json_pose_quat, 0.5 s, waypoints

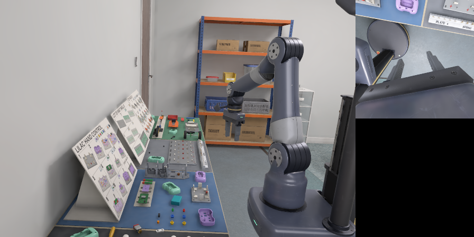R 193 -351 191, -1 0 -100, 43 -90 0, 64. Base. Camera 454 931 582, 0 -97 -24, -100 -1 4
{"arm": {"position": [0.193, -0.351, 0.191], "rotation": [0.000, 0.975, 0.223, -0.003], "gripper": 0.064}, "base": [0.000, 0.000, 0.000]}

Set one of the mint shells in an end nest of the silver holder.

{"arm": {"position": [0.289, -0.288, 0.160], "rotation": [-0.001, 0.878, 0.479, 0.001]}}
